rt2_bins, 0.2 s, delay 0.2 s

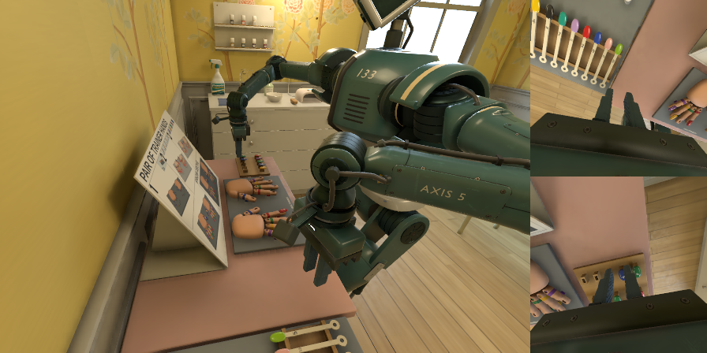R 378 -302 59, -1 -1 -100, -1 -100 1, 19. L 335 365 144, 0 -1 -100, 22 -97 1, 21. Base. Camera 495 621 488, -21 -84 -50, -97 22 4

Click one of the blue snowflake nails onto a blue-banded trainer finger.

0 127 128 128 128 128 128 210 128 128 128 128 128 128 207 128 128 128
